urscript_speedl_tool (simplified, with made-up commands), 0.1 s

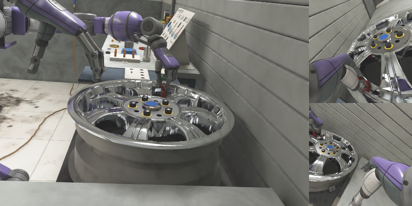R -154 154 508, 0 100 0, 100 0 9, 96, tips 15 -12 123, 21 106 124, 4 106 125, -13 107 122. L 66 318 975, -1 100 0, -71 0 70, 1, tips 17 -35 124, 16 -58 125, 6 -45 63, -10 -43 56. Base. Camera 1197, 4 37 93, 99 -10 0

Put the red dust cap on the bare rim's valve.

right: speedl(in_tool([0.000, 0.000, 0.000, 0.00, 0.00, 0.00]), a=5)
right: rq_move(0)
right: set_thumb([0.000, 0.000, 0.000])
right: set_index([0.000, 0.000, 0.000])
right: set_middle([0.000, 0.000, 0.000])
right: set_ring([0.000, 0.000, 0.000])
left: speedl(in_tool([0.005, -0.005, -0.004, 0.05, 0.01, 0.73]), a=5)
left: rq_move(255)
left: set_thumb([0.000, 0.000, 0.000])
left: set_index([0.000, 0.000, 0.000])
left: set_middle([0.000, 0.000, 0.000])
left: set_ring([0.000, 0.000, 0.000])
set_base([0.000, 0.000, 0.00])
